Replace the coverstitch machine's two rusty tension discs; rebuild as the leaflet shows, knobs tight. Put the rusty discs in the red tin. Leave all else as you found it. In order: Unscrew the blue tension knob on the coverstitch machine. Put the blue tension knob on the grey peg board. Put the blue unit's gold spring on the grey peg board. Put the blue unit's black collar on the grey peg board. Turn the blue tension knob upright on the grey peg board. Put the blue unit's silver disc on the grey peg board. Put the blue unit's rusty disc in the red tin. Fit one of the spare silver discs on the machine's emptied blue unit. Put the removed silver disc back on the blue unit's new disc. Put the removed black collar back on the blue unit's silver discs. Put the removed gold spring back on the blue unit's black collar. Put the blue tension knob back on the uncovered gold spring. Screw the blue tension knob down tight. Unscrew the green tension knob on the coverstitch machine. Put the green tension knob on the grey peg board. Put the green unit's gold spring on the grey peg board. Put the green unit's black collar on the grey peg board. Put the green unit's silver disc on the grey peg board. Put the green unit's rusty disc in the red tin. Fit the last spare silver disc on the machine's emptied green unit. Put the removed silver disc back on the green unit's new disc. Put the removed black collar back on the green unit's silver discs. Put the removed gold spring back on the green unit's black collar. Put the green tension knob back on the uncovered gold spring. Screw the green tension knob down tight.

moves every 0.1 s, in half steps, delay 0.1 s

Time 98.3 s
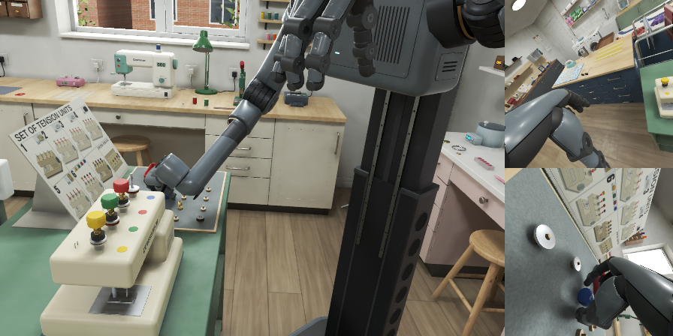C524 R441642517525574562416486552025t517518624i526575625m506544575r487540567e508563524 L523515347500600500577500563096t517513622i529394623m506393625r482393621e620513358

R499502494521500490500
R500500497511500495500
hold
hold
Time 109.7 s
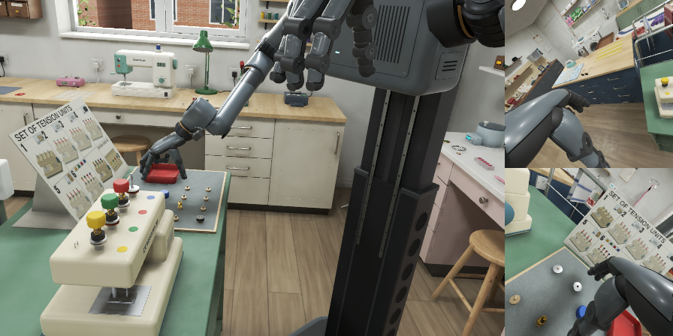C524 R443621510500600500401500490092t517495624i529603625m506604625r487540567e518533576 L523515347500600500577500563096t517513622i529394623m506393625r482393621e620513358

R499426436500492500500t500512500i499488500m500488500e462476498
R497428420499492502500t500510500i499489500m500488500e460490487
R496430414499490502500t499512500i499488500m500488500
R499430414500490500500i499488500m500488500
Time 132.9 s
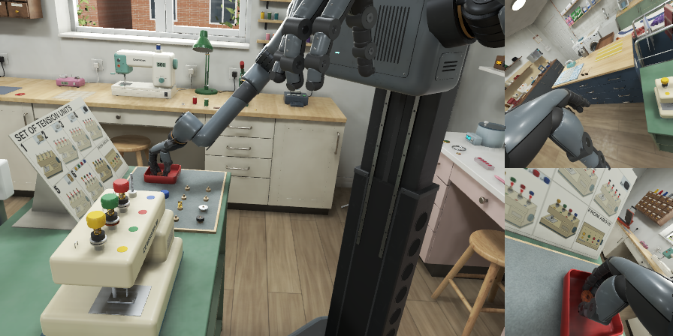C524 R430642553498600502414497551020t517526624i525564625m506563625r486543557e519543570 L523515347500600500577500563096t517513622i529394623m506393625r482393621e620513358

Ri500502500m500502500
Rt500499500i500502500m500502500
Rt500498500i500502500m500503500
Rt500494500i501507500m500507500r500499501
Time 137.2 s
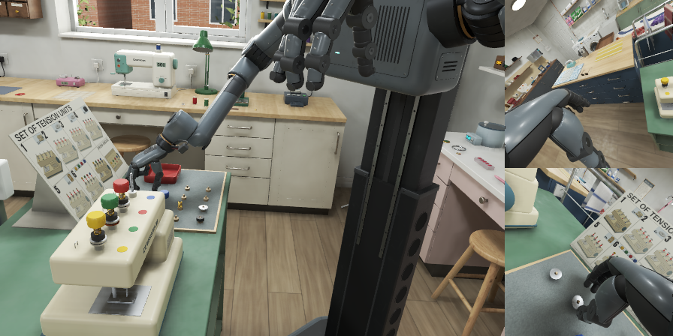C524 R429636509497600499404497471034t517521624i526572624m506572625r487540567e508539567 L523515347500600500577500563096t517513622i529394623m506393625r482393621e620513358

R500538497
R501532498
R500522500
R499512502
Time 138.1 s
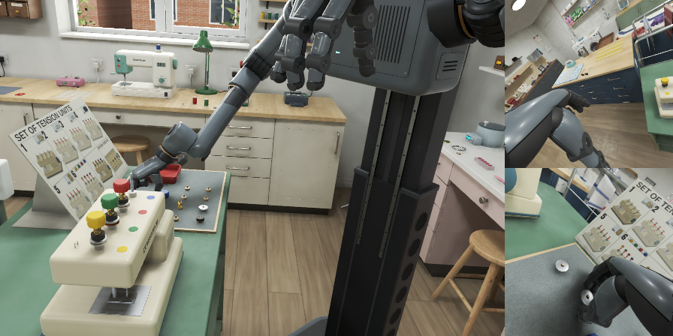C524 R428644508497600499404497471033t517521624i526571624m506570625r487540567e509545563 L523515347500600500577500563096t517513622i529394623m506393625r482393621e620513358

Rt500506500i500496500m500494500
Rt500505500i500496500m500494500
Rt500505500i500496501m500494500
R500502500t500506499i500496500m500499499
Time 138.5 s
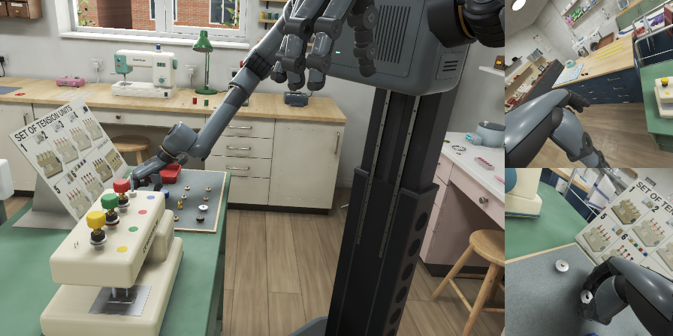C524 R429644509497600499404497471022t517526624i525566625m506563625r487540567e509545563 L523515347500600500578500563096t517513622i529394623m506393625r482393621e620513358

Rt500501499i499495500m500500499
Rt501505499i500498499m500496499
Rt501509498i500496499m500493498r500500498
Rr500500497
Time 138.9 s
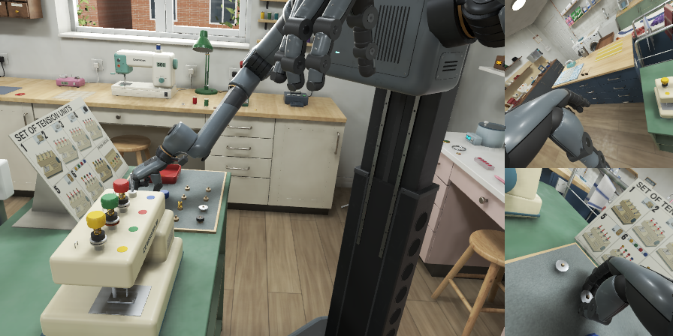C524 R428644508497600499404497471021t516526624i525565625m506563625r487540566e509545563 L523515347500600500577500563096t517513622i529394623m506393625r482393621e620513358

Rt501510498
Ri500496499r500500497
Rr500500497
hold
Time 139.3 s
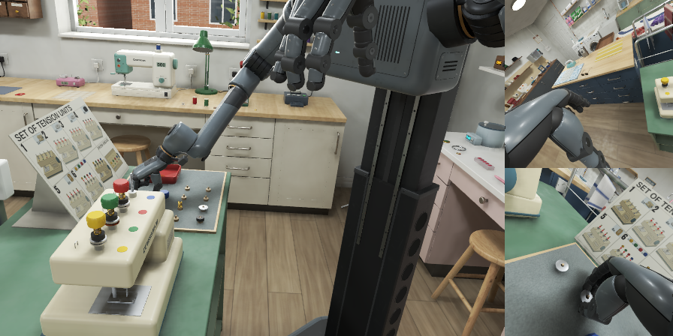C524 R429644509497600499404497471019t517527624i525565625m506562625r487540562e509545563 L523515347500600500577500563096t517513622i529394623m506393625r482393621e620513358

R500500500r500500497
R500488500
R500476500
R500464500r500501498
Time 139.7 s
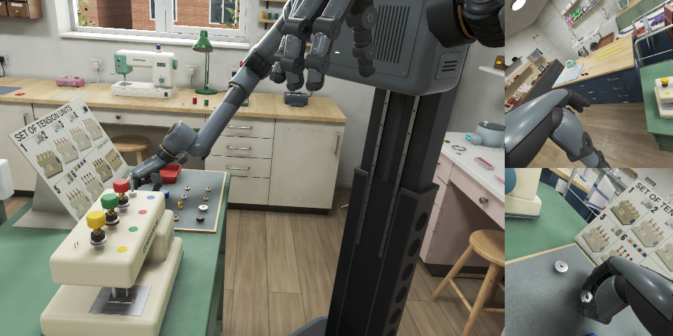C524 R429641508497600499404497471019t517527624i525565625m506562625r487540559e509543564 L523515347500600500577500563096t517513622i529394623m506393625r482393621e620513358

R500454500
R500434500
R500416493r500501498e478430536
R506406475
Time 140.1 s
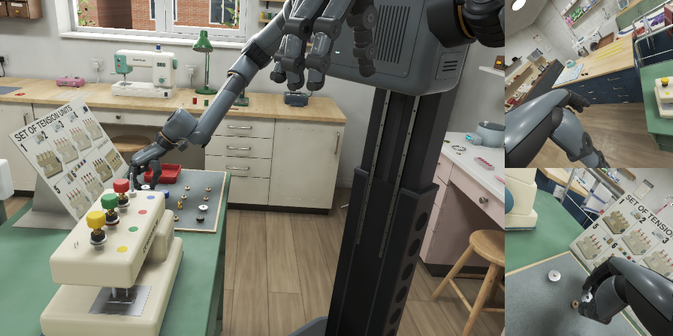C524 R429628508497600499404497471019t517527624i525565625m506562625r487542558e506533570 L523515347500600500577500563096t517513622i529394623m506393625r482393621e620513358

R512406455
R517412434
R519422423
R521426417
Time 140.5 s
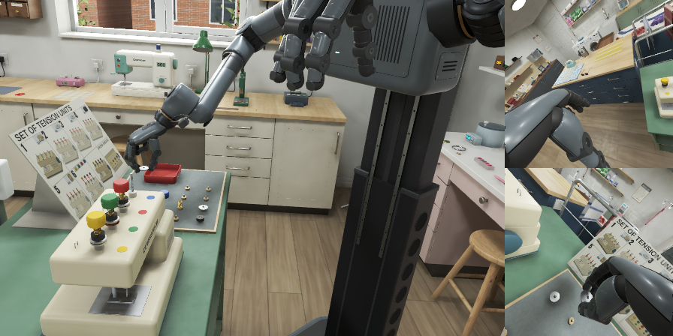C524 R432609495497600499404497471019t517527624i525565625m506562625r487542556e501523572 L523515347500600500577500563096t517513622i529394623m506393625r482393621e620513358

R523428418e469490481
R521426417e467494477
R522426420498500499500e469502474
R523426418e470510467
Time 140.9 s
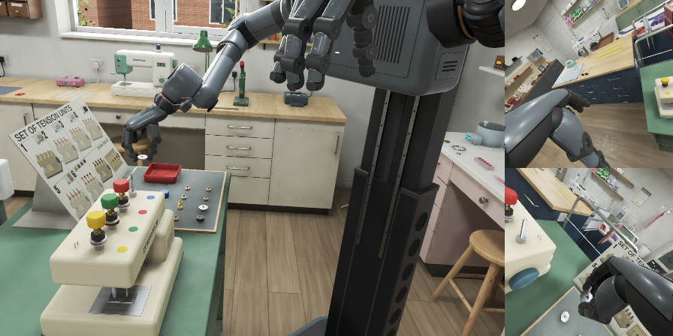C524 R437591476497600499404497471019t517527624i525565625m506562625r487542556e495523567 L523515347500600500577500563096t517513622i529394623m506393625r482393621e620513358

R521430417
R519436411
R518448405
R513466397
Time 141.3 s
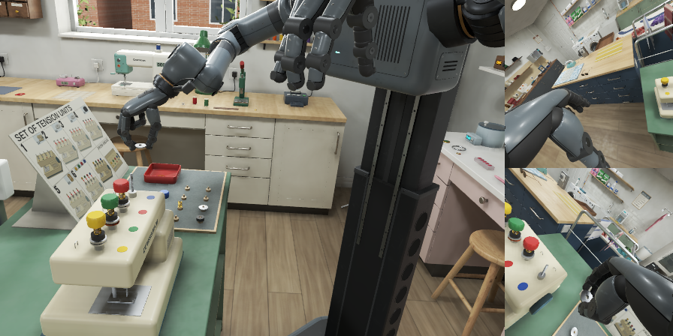C524 R441580459497600499404497471019t517527624i525565625m506562625r487542556e487529556 L523515348500600500577500563096t517513622i529394623m506393625r482393621e620513358

R508486394
R505510409
R505530430
R504538463e497518466
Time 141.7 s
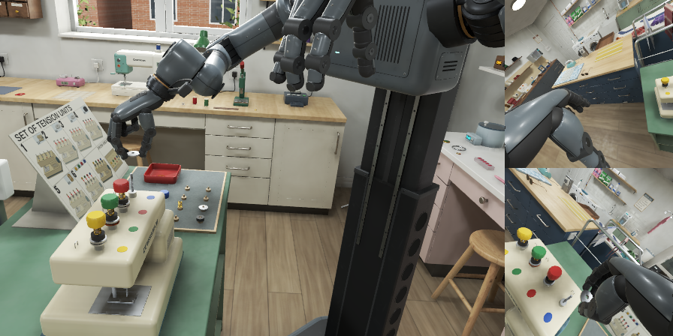C524 R442582438498600499404498471019t517527624i525565625m506562625r487542556e482538537 L523515347500600500577500563096t517513622i529394623m506393625r482393621e620513358

R502536490
R499522502
R499510504 L498498503
L499500502
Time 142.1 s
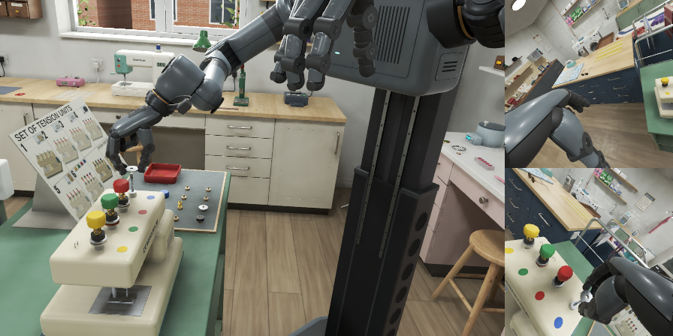C524 R442586438497600499404497471019t517527624i525565625m506562625r487542556e483539536 L523515348500600500577500563096t517513622i529394623m506393625r482393621e620513358

R501500498 L501500498
hold
hold
hold
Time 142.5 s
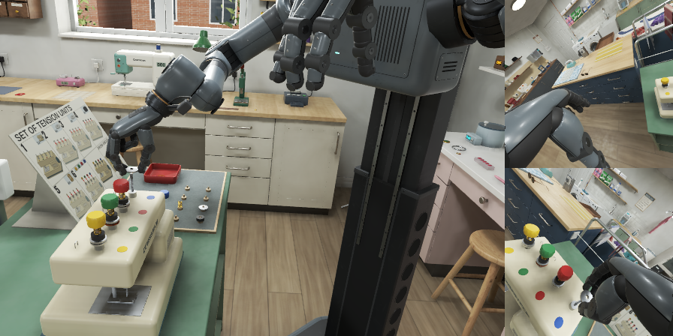C524 R442586438497600499404497471019t517527624i525565625m506562625r487542556e483539536 L523515347500600500577500563096t517513622i529394623m506393625r482393621e620513358

hold
hold
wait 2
R500504500
R497510500
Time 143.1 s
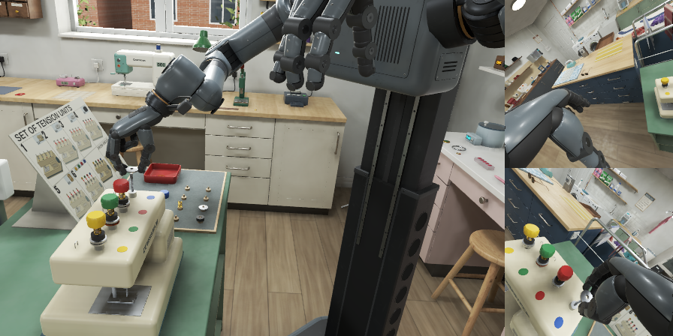C524 R442586438497600499404497471019t517527624i525565625m506562625r487542556e483539536 L523515347500600500577500563096t517513622i529394623m506393625r482393621e620513358

R496512502
R494512501
R497518500
R500524500
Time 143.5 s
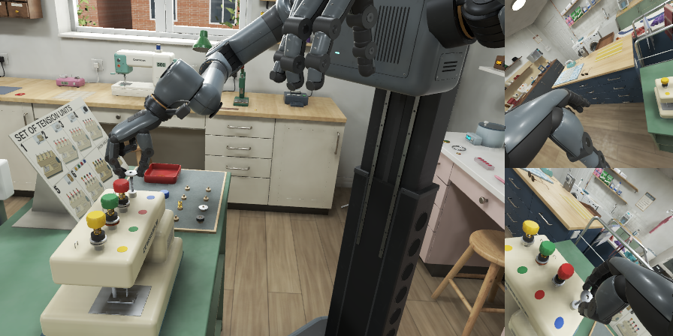C524 R441590438497600499404497471019t517527624i525565625m506562625r487542556e483540536 L523515347500600500577500563096t517513622i529394623m506393625r482393621e620513358

R502534501
R500542500
R500538500
R500526500t501507499m500497499r500501500
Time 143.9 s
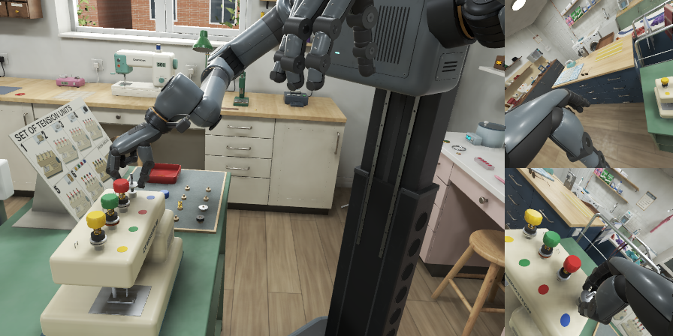C524 R442598438498600499404497471019t517527624i525565625m506562625r487542556e485543535 L523515347500600500577500563096t517513622i529394623m506393625r482393621e620513358

R500512500t500502500i500499500m500499500r500501500
Rt500499500i500501500m500501500r500499500
Rt500499500i500502500r500499500
Rt500498500i500502500m500502500
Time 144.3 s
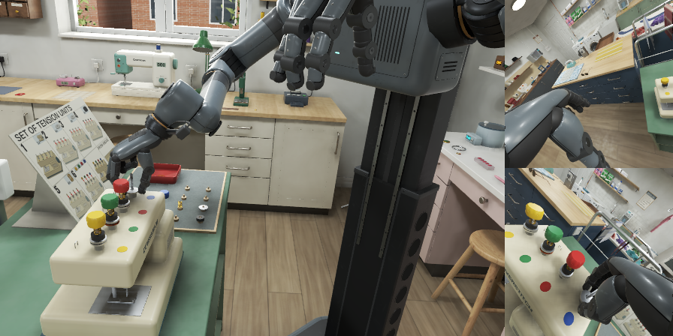C524 R442599438497600499404497471022t516526624i525566625m506563625r487542556e486543535 L523515347500600500577500563096t517513622i529394623m506393625r482393621e620513358

Rt500498500i500503500m500503500
Rt500495500i501505500m500507500r500500502
Ri501506500m500509500r500499505
Rr500498506
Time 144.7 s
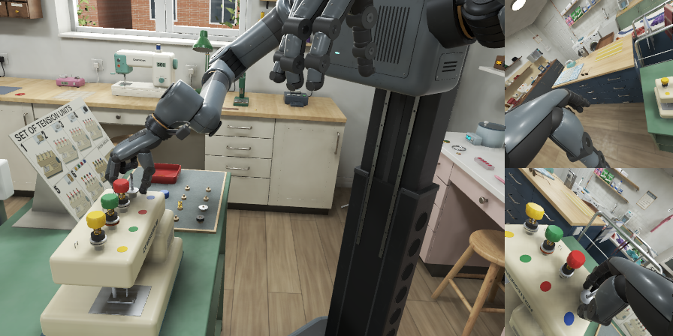C524 R441599438497600499404497471032t516522624i526571625m506570625r487541558e486543535 L523515347500600500577500563096t517513622i529394623m506393625r482393621e620513358

Rr500498506
Rm500501499r500500505
Rr500500504
hold
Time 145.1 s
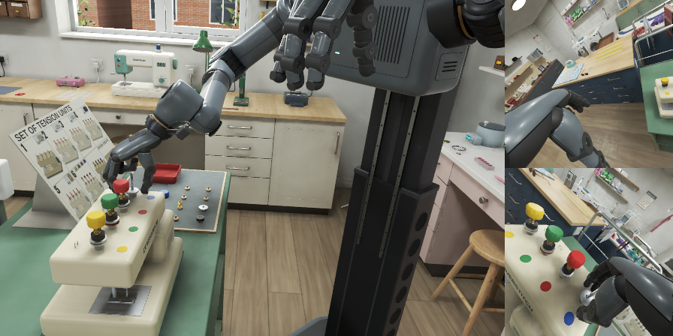C524 R441599438497600499404497471036t516520624i526573625m506573624r487540566e486543535 L523515347500600500577500563096t517513622i529394623m506393625r482393621e620513358

hold
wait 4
R500486500
R502468501
R499450502e485478507
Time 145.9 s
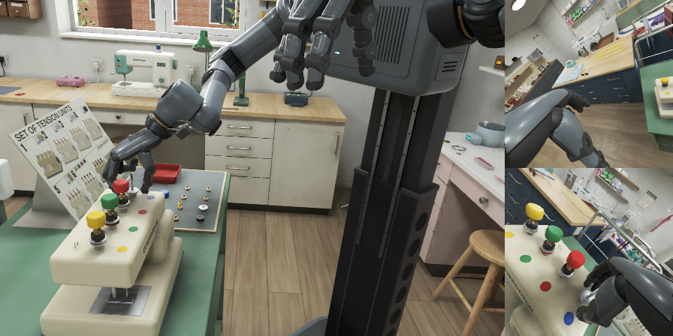C524 R442597438497600499404497471036t516520624i526573625m506573624r487540566e485542535 L523515347500600500577500563096t517513622i529394623m506393625r482393621e620513358

R499436502
R500426503
R501426513t500501499i500499499m500499500
R500446546
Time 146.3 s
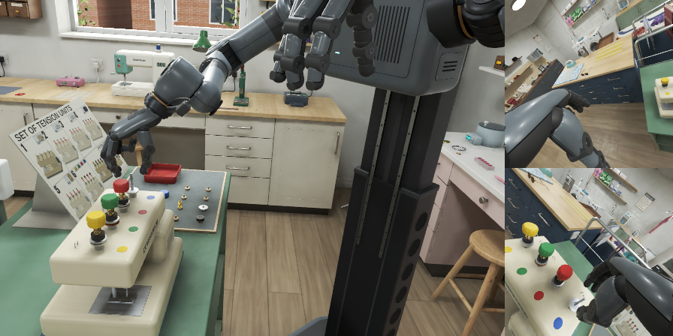C524 R442581439497600499404497471036t516520624i526573625m506573624r487540566e482537537 L523515347500600500577500563096t517513622i529394623m506393625r482393621e620513358

R500474583i500499500
R505502601e526456596
R513520604 L499498504
R525538593
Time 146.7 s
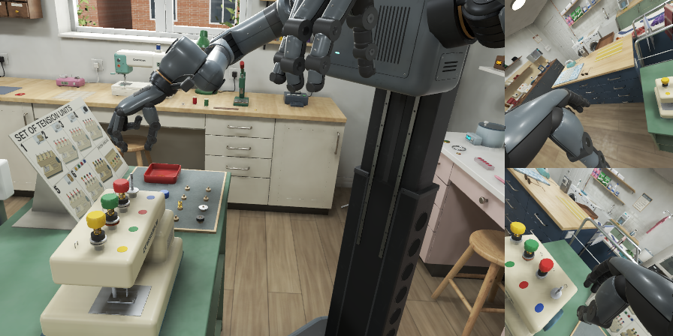C524 R442579456497600499404497471034t516521623i526572625m506572624r487540566e487529556 L523515347500600500578500563096t517513622i529394623m506393625r482393621e620513358

R538554578 L501502498
R546564566 L502502497
R549568563
R550570564e543486543
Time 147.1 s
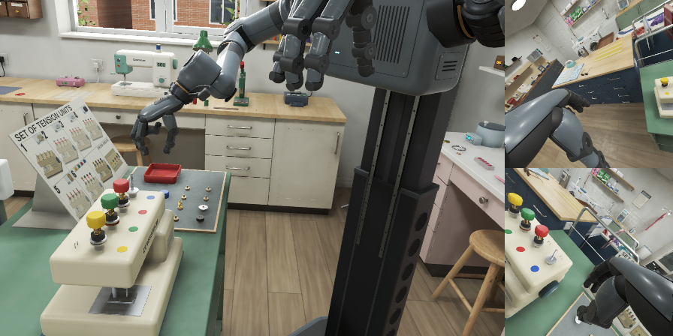C524 R451590472497600498404497471034t516521623i526572625m506572624r487540566e497525569 L523515347500600500578500563096t517513622i529394623m506393625r482393621e620513358

R550570564e541486539
R549570566
R549570566
R551570563
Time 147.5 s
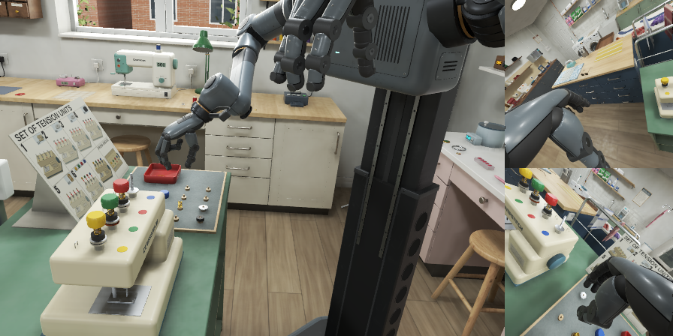C524 R461605486497600498404497471034t516521623i526572625m506572624r487540566e507523576 L523515348500600500577500563096t517513622i529394623m506393625r482393621e620513358

R550570562
R543570554e540510516
R534572546e534518507
R523572530
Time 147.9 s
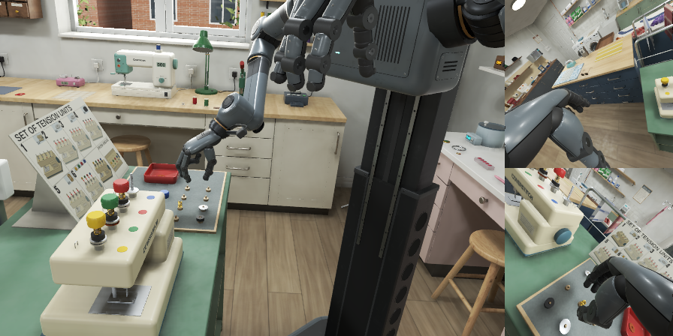C524 R472622500497600498404497471034t516521623i526572625m506572624r487540566e516525580 L523515347500600500577500563096t517513622i529394623m506393625r482393621e620513358

R513568516
R505554506
R502538501
R500520500
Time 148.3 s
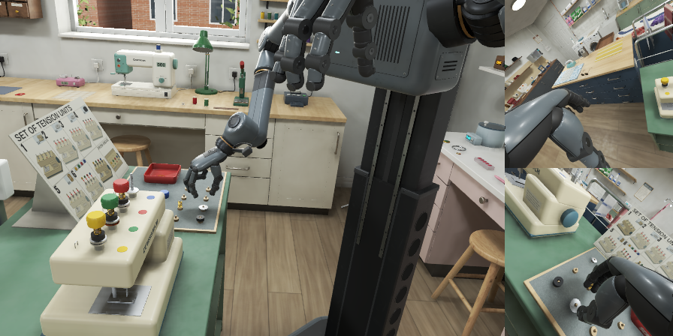C524 R474633502497600498404497471034t516521623i526572625m506572624r487540566e521533578 L523515347500600500577500563096t517513622i529394623m506393625r482393621e620513358

hold
hold
hold
hold
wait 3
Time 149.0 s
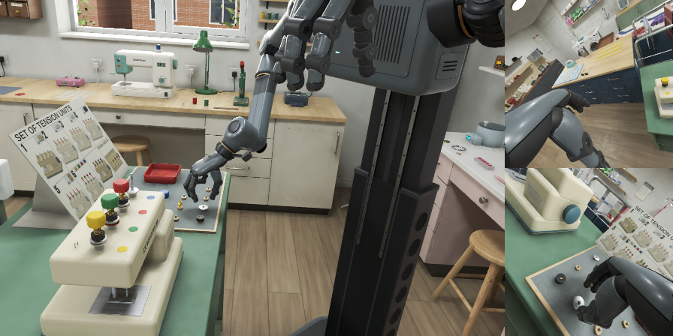C524 R474635502497600498404497471034t516521623i526572625m506572624r487540566e521534577 L523515347500600500577500563096t517513622i529394623m506393625r482393621e620513358

hold
R499510502
R500520503
R502530501
R500534500e499520487
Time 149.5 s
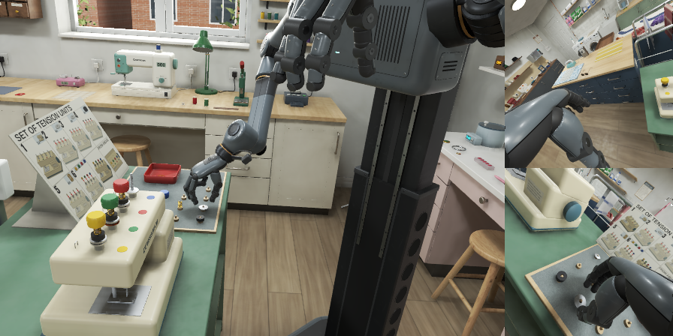C524 R474639502497600498404497471034t516521623i526572625m506572624r487540566e522536576 L523515347500600500577500563096t517513622i529394623m506393625r482393621e620513358

R500530500e498516489
R500520500e501514491
R500510500e503508495
hold
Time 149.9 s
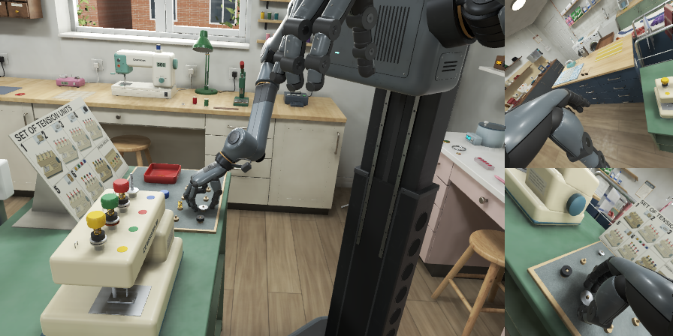C524 R474643502497600498404497471034t516521623i526572625m506572624r487540566e522539574 L523515347500600500577500563096t517513622i529394623m506393625r482393621e620513358

hold
Rt500502501i500497500m500498501
Rt500504501i499494500m500496501
Rt500504500m500495500
Rt500506500i499494500m500494500
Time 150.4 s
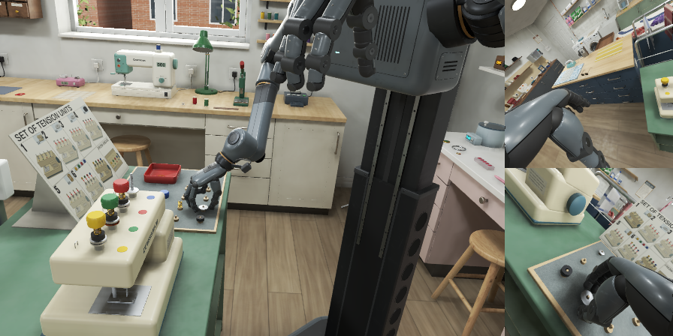C524 R473643502497600498404497471027t517524624i525567625m506569625r487540566e522539574 L523515347500600500577500563096t517513622i529394623m506393625r482393621e620513358

R502500501t500506500i499494500m500494500
Ri499494500m500494500
Rt500499500i500499500m500494500
Rt501505499i500496499m500498499
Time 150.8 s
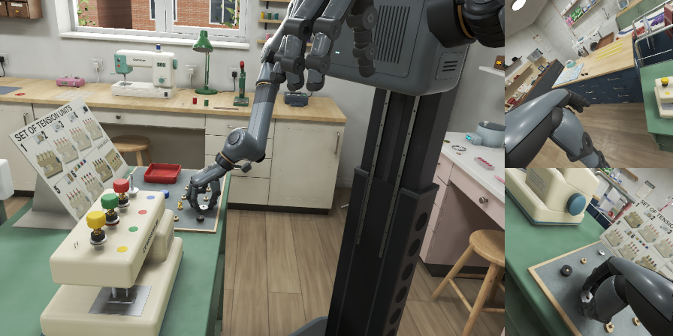C524 R474643502497600498404497471021t516526624i525564626m506564625r487540566e523539574 L523515347500600500577500563096t517513622i529394623m506393625r482393621e620513358

Rt501509498i500494498m500497498r500501498
Rt501511497r500500497
Rt501508498i500496498
Rr500500497
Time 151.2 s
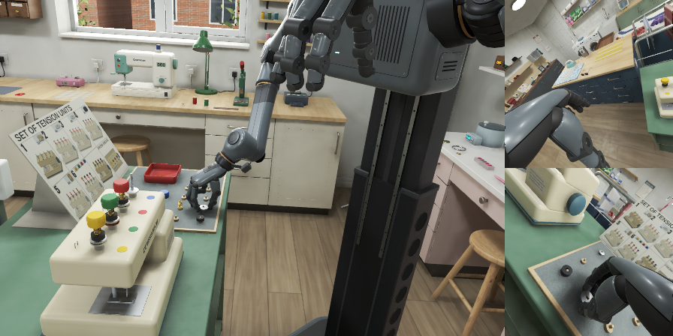C524 R474643502497600498404497471020t516528624i525564625m506564625r487540564e523539574 L523515347500600500577500563096t517513622i529394623m506393625r482393621e620513358

Rt501506499i500495499r500500497
hold
Rr500501498
R500498500
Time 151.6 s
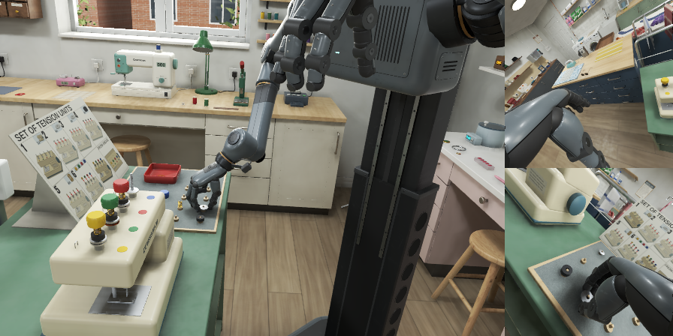C524 R474643502497600498404497471020t517527624i525564625m506564625r487540561e523539574 L523515347500600500577500563096t517513622i529394623m506393625r482393621e620513358

R500488500t500507499r500501498
R500476500t500508498r500501498
R500464500
R500454500t501508498
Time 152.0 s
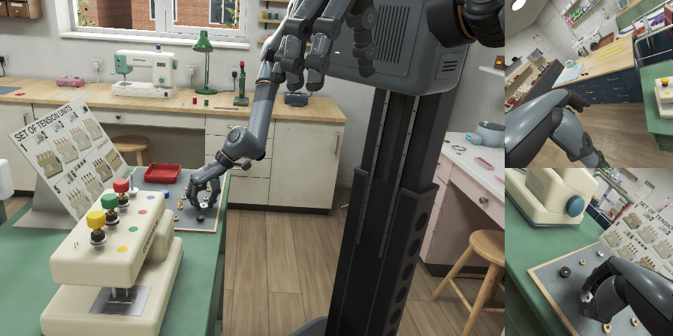C524 R474640502497600498404497472020t516527624i525564625m506564625r487542559e522536576 L523515347500600500577500563096t517513622i529394623m506393625r482393621e620513358

R498434499
R495414494e472440522
R483406479i500494498e459442513
R468408458t501509498r500501499e452456498
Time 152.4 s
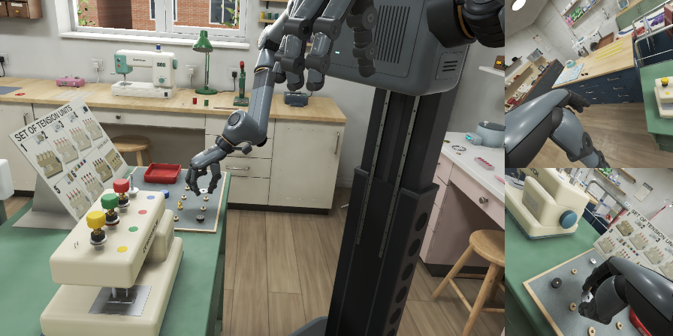C524 R473625501497600498404497472020t516527624i525564625m506564625r487542558e517525580 L523515347500600500578500563096t517513622i529394623m506393625r482393621e620513358

R455416442
R448424435
R448428432r500500499
R446426431
